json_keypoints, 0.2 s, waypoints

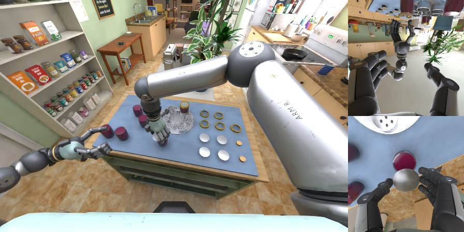R 468 92 1017, -1 -2 -100, -56 -83 2, 58, tips 0 -38 145, 23 36 147, 0 38 147, -23 36 147. L 390 301 1115, 44 -90 -2, 90 44 1, 84, tips 0 51 145, 23 -50 147, 0 -50 147, -23 -50 147. Base. Camera 133 4 1544, 67 0 -74, 1 -100 0
{"right": {"points": [468.9, 93.9, 1136.5, 489.8, 124.2, 1015.7, 446.0, 59.3, 1017.3], "thumb": [0.0, -38.3, 145.2], "index": [23.0, 35.6, 146.7], "middle": [0.0, 37.7, 146.8], "ring": [-23.0, 35.8, 146.8]}, "left": {"points": [337.5, 408.7, 1117.5, 436.9, 323.8, 1115.4, 343.9, 278.1, 1114.8], "thumb": [0.0, 51.3, 145.0], "index": [23.0, -50.1, 147.1], "middle": [0.0, -49.9, 147.0], "ring": [-23.0, -49.7, 146.9]}, "base": [0.0, 0.0, 0.000]}

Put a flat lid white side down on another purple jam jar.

{"right": {"points": [471.5, 92.5, 1135.6, 491.4, 121.4, 1014.9, 449.5, 59.3, 1016.4], "thumb": [0.0, -37.4, 145.1], "index": [23.0, 35.6, 146.6], "middle": [0.0, 35.8, 146.7], "ring": [-23.0, 35.8, 146.7]}, "left": {"points": [337.4, 408.6, 1117.5, 437.3, 324.0, 1115.4, 343.4, 277.9, 1114.8], "thumb": [0.0, 52.2, 144.9], "index": [23.0, -51.0, 147.0], "middle": [0.0, -50.8, 146.9], "ring": [-23.0, -50.6, 146.8]}, "base": [0.0, 0.1, 0.000]}
